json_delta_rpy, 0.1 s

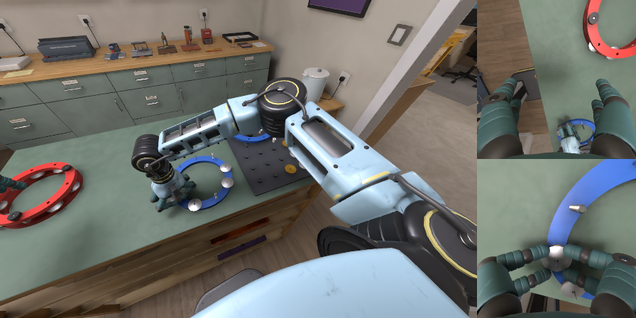R 434 37 9, 0 0 -100, 31 -95 0, 15, tips 19 -16 108, 19 16 108, -19 16 108, -19 -15 108. L 437 343 199, 0 0 -100, 98 -21 0, 112, tips 19 66 131, 19 -66 131, -19 -66 131, -19 66 131. Base. Head -26 49. Camera 123 -33 496, 59 -29 -76, -44 -90 0

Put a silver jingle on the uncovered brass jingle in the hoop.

{"right": {"position": {"x": 0.0, "y": 0.0, "z": 2.0}, "grip": 0.27, "thumb": {"thumb_x": 0.0, "thumb_y": -4.1, "thumb_z": 1.0}, "index": {"index_x": 0.0, "index_y": 4.5, "index_z": 1.0}, "middle": {"middle_x": 0.0, "middle_y": 4.5, "middle_z": 1.0}, "ring": {"ring_x": 0.0, "ring_y": -4.6, "ring_z": 1.0}}}
